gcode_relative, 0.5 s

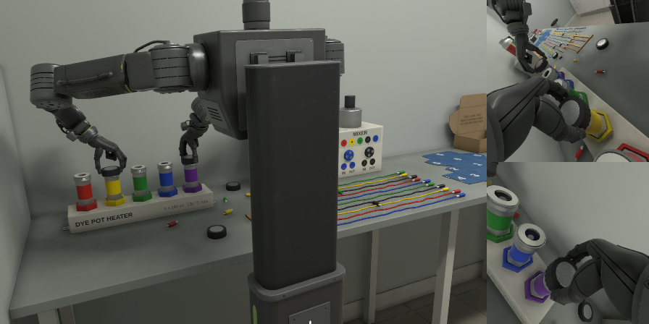R 483 59 179, -1 0 -100, 97 24 -1, 52, tips 13 7 105, 20 72 106, 5 72 105, -8 36 47, -18 35 43. L 496 323 177, 0 -1 -100, 21 98 -1, 52, tips 14 -7 105, 20 -71 105, 5 -72 105, -8 -34 48, -18 -34 43. Base. Camera -825 452 528, 88 -40 -27, -43 -90 -4

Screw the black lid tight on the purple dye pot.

T1 G91 G1 X-0.3 Y-0.4 Z-0.1 A0.1 B-0.1 C-1.5 S37.5
T2 G91 G1 X0.0 Y0.0 Z0.0 A-0.3 B0.0 C-1.7 S37.4
T2 M100 (thumb) -1.5 0.7 0.2
T2 M100 (little) -0.3 -1.0 -1.0
